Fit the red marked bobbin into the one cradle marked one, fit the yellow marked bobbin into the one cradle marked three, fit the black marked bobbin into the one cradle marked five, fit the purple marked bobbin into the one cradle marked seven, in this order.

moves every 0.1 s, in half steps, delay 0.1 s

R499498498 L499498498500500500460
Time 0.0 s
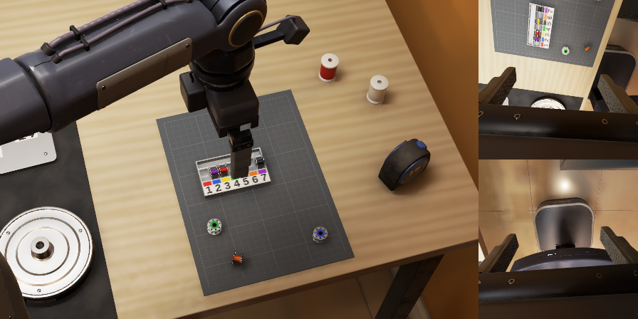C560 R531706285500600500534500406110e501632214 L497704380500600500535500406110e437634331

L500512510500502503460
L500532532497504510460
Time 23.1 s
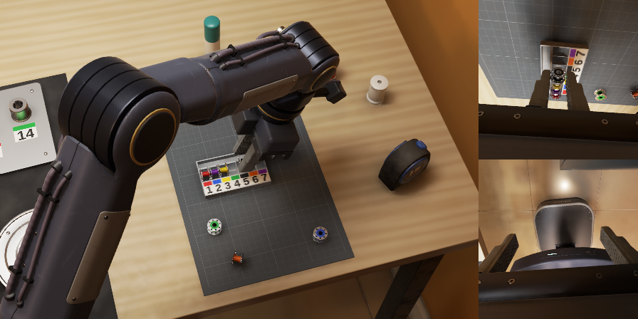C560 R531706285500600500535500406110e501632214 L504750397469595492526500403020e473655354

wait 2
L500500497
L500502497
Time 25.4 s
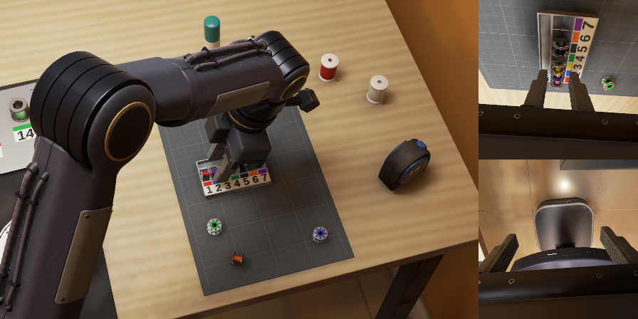C560 R531706285500600500535500406110e501632214 L494751394469595492525500403028e467651353

L498504497
hold
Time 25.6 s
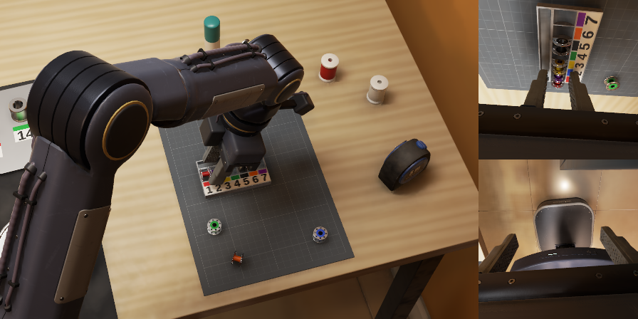C560 R531706285500600500535500406110e501632214 L493752394469595492525500403028e467651353

hold
L499498498500500500497
hold
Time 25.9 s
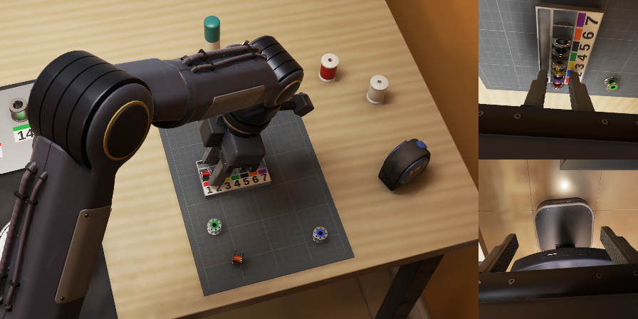C560 R531706285500600500535500406110e501632214 L493752394469595492525500403028e467651353

hold
hold
L499498498500500500497
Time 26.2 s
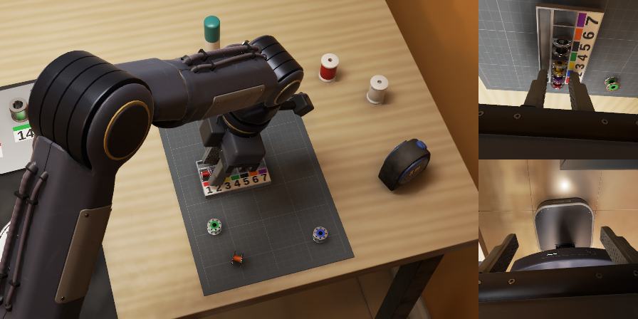C560 R531706285500600500535500406110e501632214 L493752394469595492525500403025e467651353

hold
L500498497500500500497
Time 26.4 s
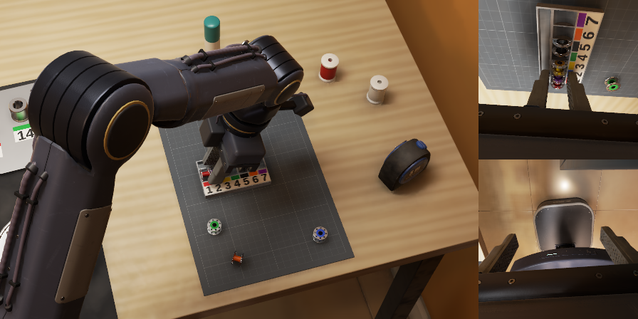C560 R531706285500600500535500406110e501632214 L493752394469595492525500403023e467651353

hold
L499498498503500500497
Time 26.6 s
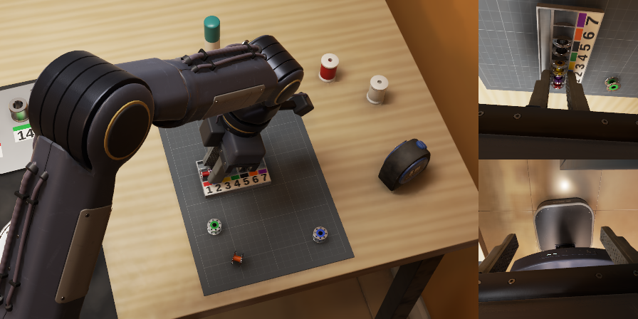C560 R531706285500600500535500406110e501632214 L493753394469595491525499403020e467651353

hold
L499496498500500500500
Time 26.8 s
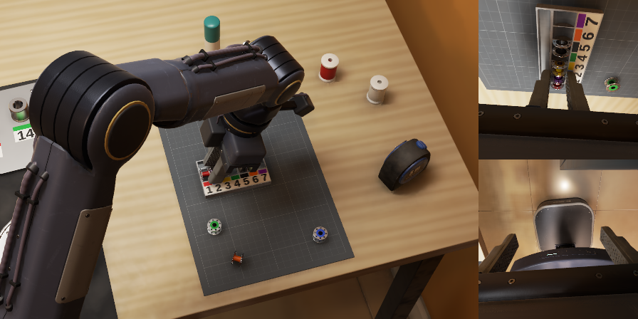C560 R531706285500600500535500406110e501632214 L493753394468595492525501403020e467651353

L499490498
L499482498
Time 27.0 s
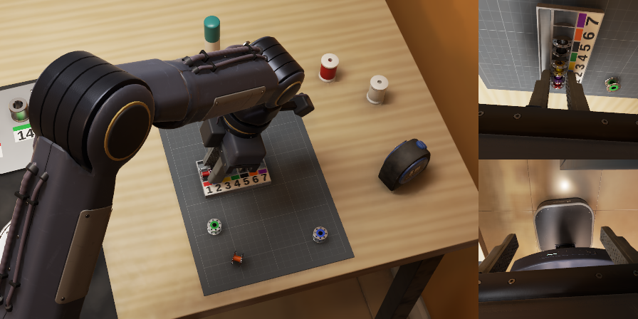C560 R531706285500600500535500406110e501632214 L493752394468595492525500403020e467651353

L500474497
L500468497
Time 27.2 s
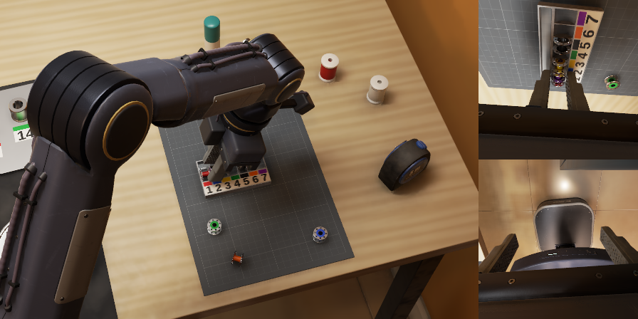C560 R531706285500600500535500406110e501632214 L493750395468595492525500403020e466650352

L509472499
L520480503500498500500
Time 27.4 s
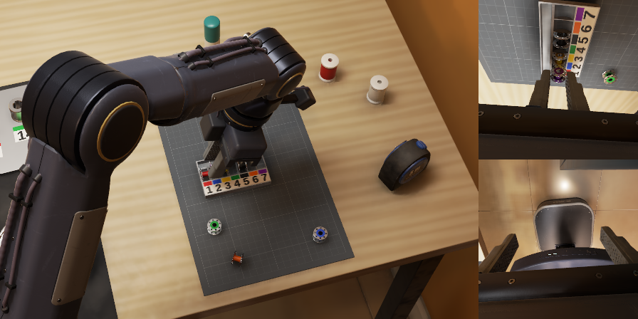C560 R531706285500600500535500406110e501632214 L493748394469595492525500403020e466650352

L535488507
L547494511
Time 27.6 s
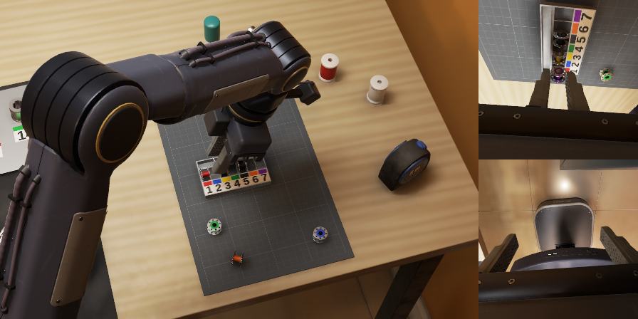C560 R531706285500600500535500406110e501632214 L496745395469595492526500403020e468651352

L554498511
L551502510
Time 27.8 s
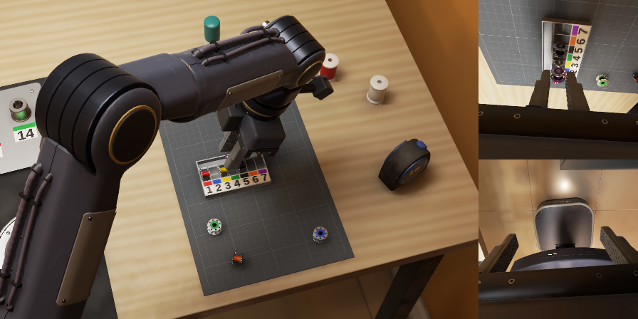C560 R531706285500600500535500406110e501632214 L502745397469595492526500403020e472654353

L540516508
L525530504
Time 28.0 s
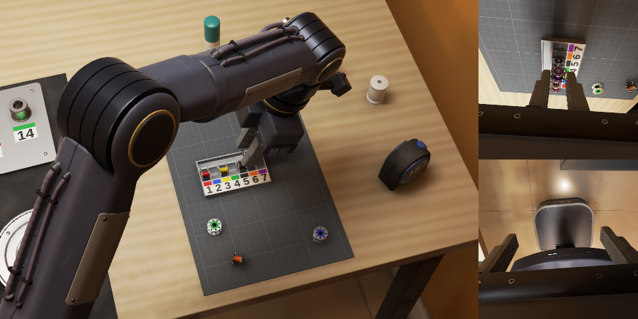C560 R531706285500600500535500406110e501632214 L508746398468595492526500403020e475657355

L511522502
hold
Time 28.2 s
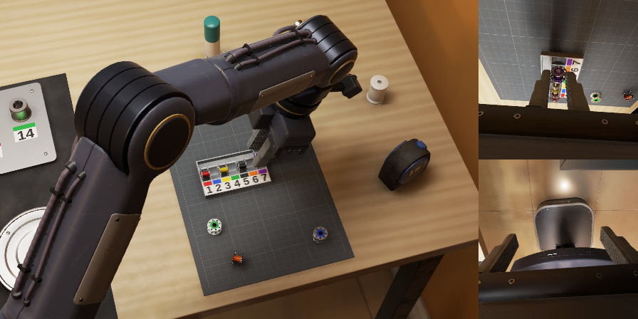C560 R531706285500600500535500406110e501632214 L510749399468594492526500403020e477659355

hold
hold
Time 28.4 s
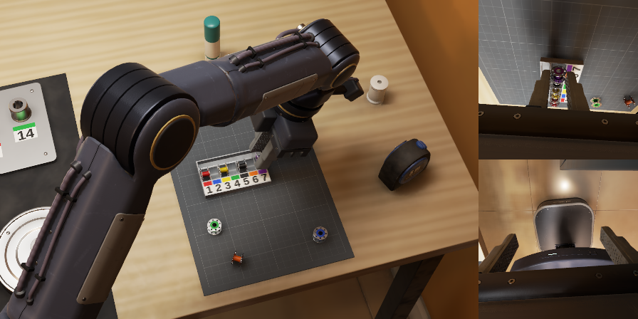C560 R531706285500600500535500406110e501632214 L510750399468595492526500403020e477659355

L499498498
L499502498
L498510497
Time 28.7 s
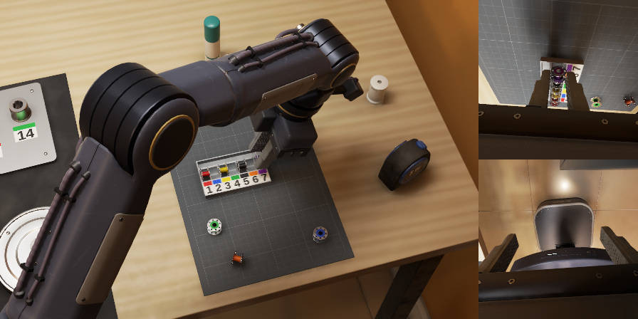C560 R531706285500600500535500406110e501632214 L510750399469595492526500403020e477659355

L498512497
L499510498
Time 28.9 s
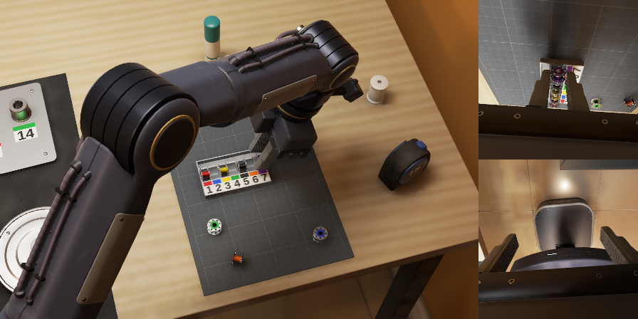C560 R531706285500600500535500406110e501632214 L510751399469595492526500403020e477659356

L499506498
hold
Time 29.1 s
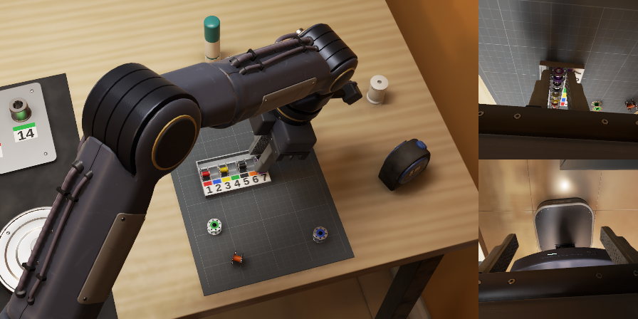C560 R531706285500600500535500406110e501632214 L510752399469595492526500403020e478660356

hold
hold
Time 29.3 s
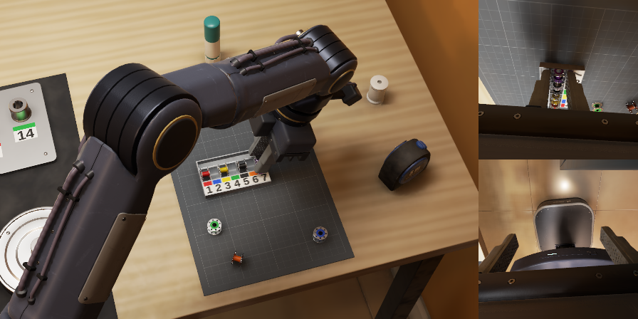C560 R531706285500600500535500406110e501632214 L510753399469595492526500403020e478660356

L499498498500502500513
hold
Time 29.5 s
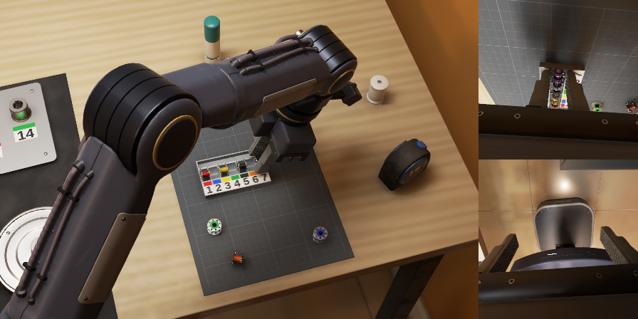C560 R531706285500600500535500406110e501632214 L510753399469595492526500403020e478660356

hold
hold
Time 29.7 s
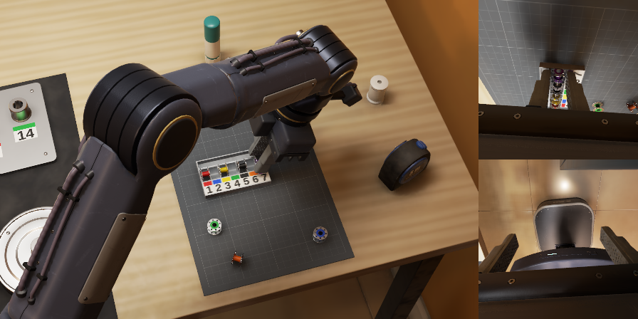C560 R531706285500600500535500406110e501632214 L510753399468595492525500403020e478660356

hold
hold
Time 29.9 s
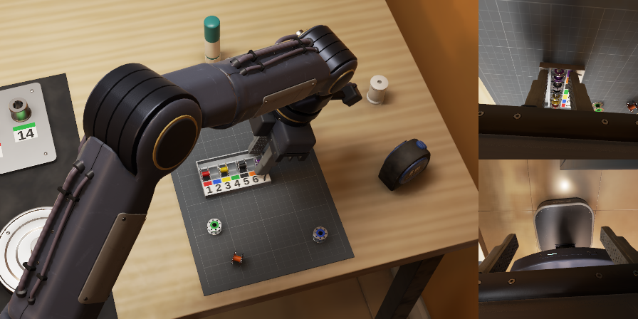C560 R531706285500600500535500406110e501632214 L510753399468595492525500403033e478660356

L498488497
L498470497
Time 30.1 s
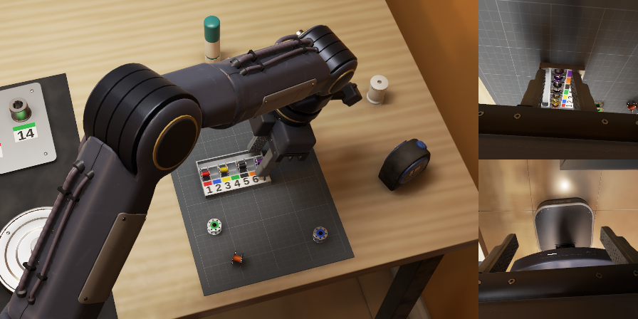C560 R531706285500600500535500406110e501632214 L510753399468595492525500403033e478660356

L500444497
L502420499
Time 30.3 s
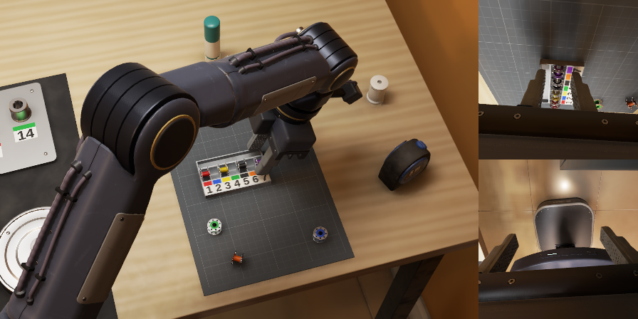C560 R531706285500600500535500406110e501632214 L510748399468595492525500403033e476658355

L499406498
L498404497
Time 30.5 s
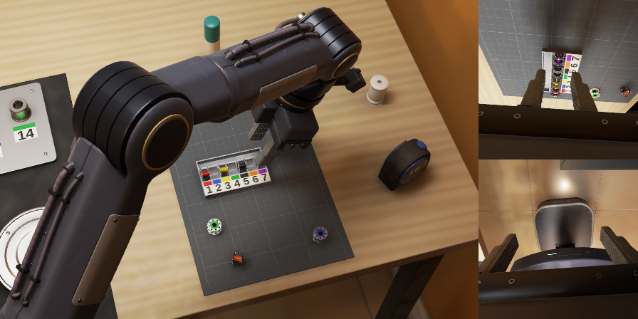C560 R531706285500600500535500406110e501632214 L510739399469595492525500403033e474655353

L499414498
L499432498
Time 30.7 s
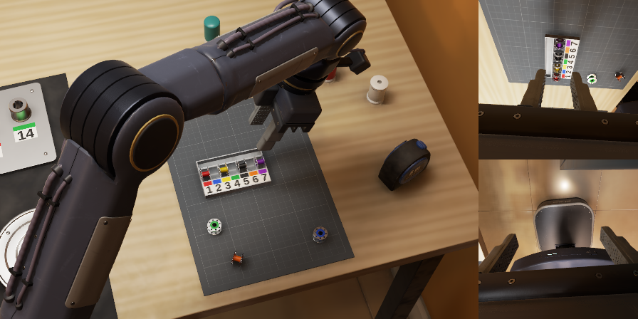C560 R531706285500600500535500406110e501632214 L510729399469595492525500403033e473652351

L499458498
L499482498
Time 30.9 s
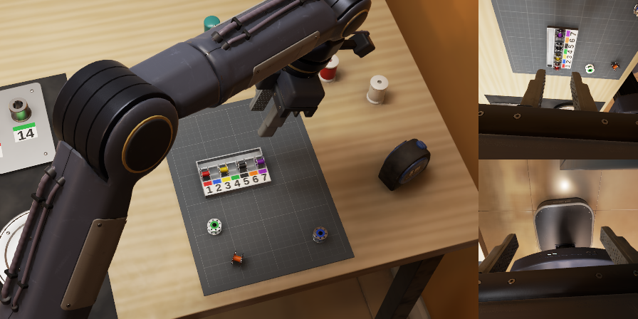C560 R531706285500600500535500406110e501632214 L510722399469595492525500403033e472652350

hold
hold
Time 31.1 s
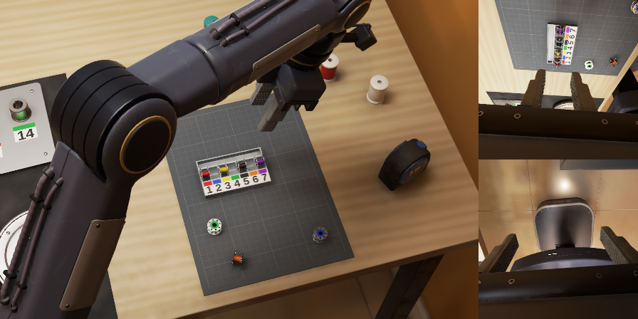C560 R531706285500600500535500406110e501632214 L510721399469595492525500403033e472652350

hold
hold
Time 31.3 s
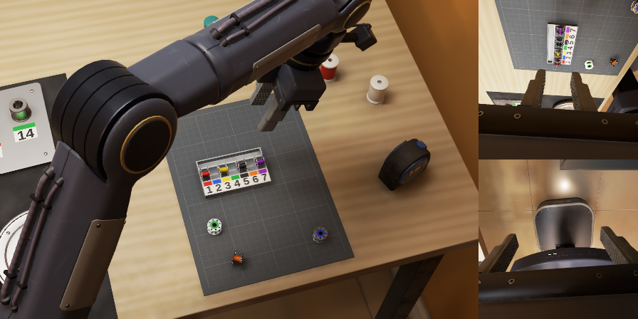C560 R531706285500600500535500406110e501632214 L510721399468595492525500403033e472652350

hold
hold
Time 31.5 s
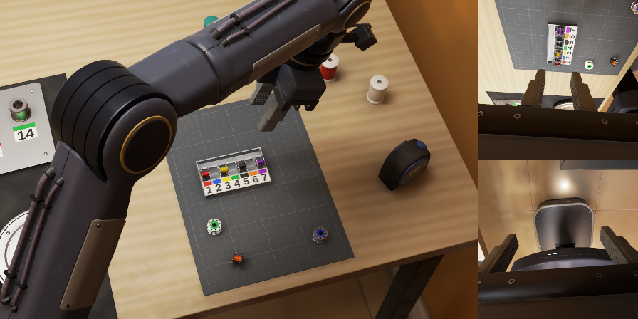C560 R531706285500600500535500406110e501632214 L510721399468595492525500403033e472652350

hold
hold
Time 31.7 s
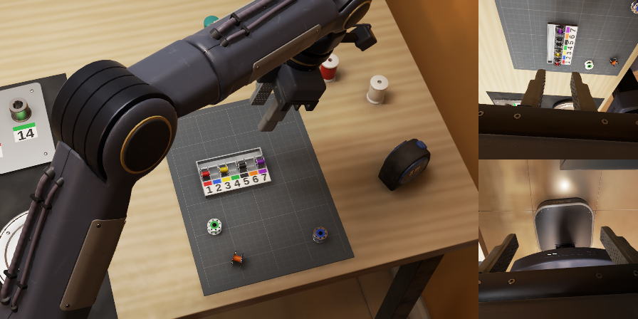C560 R531706285500600500535500406110e501632214 L510721399468595492525500403033e472652350

hold
hold
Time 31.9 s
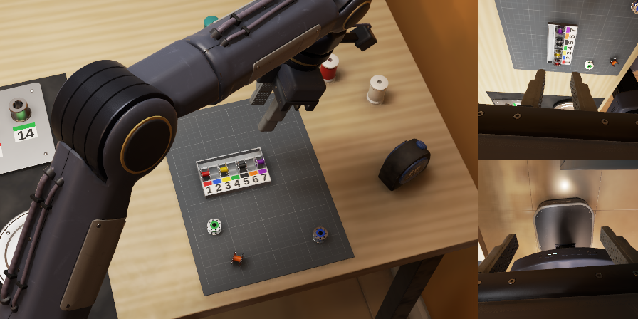C560 R531706285500600500535500406110e501632214 L510722399468595492525500403033e472652350

done
